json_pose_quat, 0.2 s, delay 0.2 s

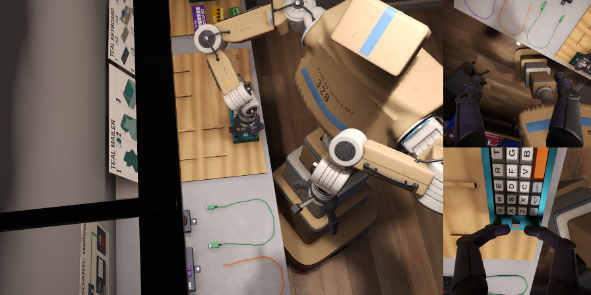R 249 -236 55, 0 -1 -100, -89 46 0, 21, tips 0 -19 130, 0 19 131. L 353 208 472, 0 0 -100, 0 -100 0, 126, tips 0 75 146, 0 -74 147. Base. Camera 721 395 1633, -21 -37 -91, -83 56 -3
{"right": {"position": [0.249, -0.236, 0.055], "rotation": [0.003, 0.518, -0.856, 0.003], "gripper": 0.021, "thumb": [0.000, -0.019, 0.130], "index": [0.000, 0.019, 0.131]}, "left": {"position": [0.353, 0.208, 0.472], "rotation": [0.000, 1.000, 0.000, -0.001], "gripper": 0.126, "thumb": [0.000, 0.075, 0.146], "index": [0.000, -0.074, 0.147]}, "base": [0.000, 0.000, 0.000]}

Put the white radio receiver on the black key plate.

{"right": {"position": [0.250, -0.235, 0.099], "rotation": [0.003, 0.518, -0.855, 0.002], "index": [0.000, 0.019, 0.130]}}
